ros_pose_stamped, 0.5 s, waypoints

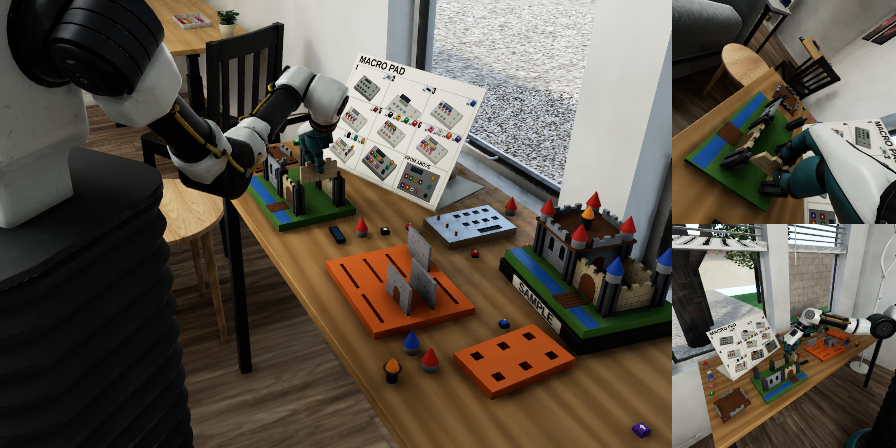R 639 -156 129, 16 -12 -98, 64 77 1, 1, tips 15 38 125, 24 55 126, 7 55 126, -10 42 56, -22 42 51. Base. Camera -519 -740 728, 79 37 -50, 42 -91 0
pose: {position: {x: 0.6392, y: -0.1559, z: 0.1288}, orientation: {x: 0.340, y: 0.935, z: -0.029, w: 0.094}}
gripper: {position: 0.0014}
thumb: {thumb_x: 0.0149, thumb_y: 0.0383, thumb_z: 0.1245}
index: {index_x: 0.0237, index_y: 0.0546, index_z: 0.1260}
middle: {middle_x: 0.0067, middle_y: 0.0548, middle_z: 0.1259}
ring: {ring_x: -0.0100, ring_y: 0.0422, ring_z: 0.0560}
little: {little_x: -0.0220, little_y: 0.0422, little_z: 0.0510}
base: {forward: 0.0000, left: 0.0000, turn_left: 0.000}

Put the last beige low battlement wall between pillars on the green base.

pose: {position: {x: 0.6395, y: -0.1560, z: 0.1154}, orientation: {x: 0.339, y: 0.936, z: -0.029, w: 0.094}}
gripper: {position: 0.0000}
thumb: {thumb_x: 0.0160, thumb_y: 0.0505, thumb_z: 0.1206}
index: {index_x: 0.0225, index_y: 0.0490, index_z: 0.1240}
middle: {middle_x: 0.0058, middle_y: 0.0492, middle_z: 0.1232}
ring: {ring_x: -0.0101, ring_y: 0.0424, ring_z: 0.0560}
little: {little_x: -0.0214, little_y: 0.0414, little_z: 0.0516}
base: {forward: -0.0001, left: -0.0001, turn_left: 0.000}
